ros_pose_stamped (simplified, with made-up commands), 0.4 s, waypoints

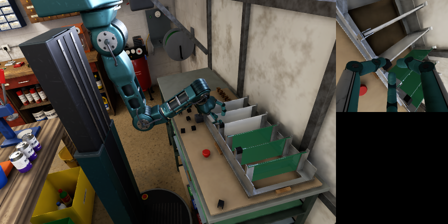R 455 107 173, 58 13 -80, 62 -71 33, 28, tips 0 -23 152, 17 10 150, -21 12 151. Base. Camera 307 -666 766, -10 82 -57, 99 3 -14
pose: {position: {x: 0.4553, y: 0.1069, z: 0.1728}, orientation: {x: 0.871, y: 0.376, z: 0.311, w: 0.057}}
gripper: {position: 0.0279}
thumb: {thumb_x: 0.0000, thumb_y: -0.0233, thumb_z: 0.1517}
index: {index_x: 0.0171, index_y: 0.0098, index_z: 0.1502}
middle: {middle_x: -0.0206, middle_y: 0.0119, middle_z: 0.1515}
base: {forward: 0.0000, left: 0.0000, turn_left: 0.000}

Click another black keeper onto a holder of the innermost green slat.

pose: {position: {x: 0.4137, y: 0.1619, z: 0.1606}, orientation: {x: 0.776, y: 0.542, z: 0.303, w: 0.114}}
gripper: {position: 0.0318}
thumb: {thumb_x: 0.0000, thumb_y: -0.0236, thumb_z: 0.1515}
index: {index_x: 0.0211, index_y: 0.0119, index_z: 0.1522}
middle: {middle_x: -0.0211, middle_y: 0.0116, middle_z: 0.1522}
base: {forward: 0.0001, left: 0.0000, turn_left: 0.000}
